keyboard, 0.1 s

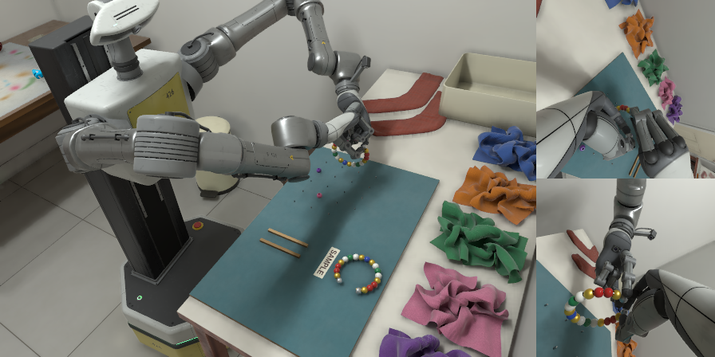R 175 663 866, 65 76 -3, 57 -46 68, 1, tips 18 38 122, 19 63 123, 7 47 77, -11 43 69. L 135 648 891, -45 7 -89, -55 -81 21, 1, tips 17 -38 134, 17 -63 135, 7 -49 68, -11 -47 60. Camera 786, -7 65 76, 99 11 0

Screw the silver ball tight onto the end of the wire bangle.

R> s1 i6 e7 x1 thumb 0 1 -1 middle 0 0 -1 ring 0 0 -1 L> x1
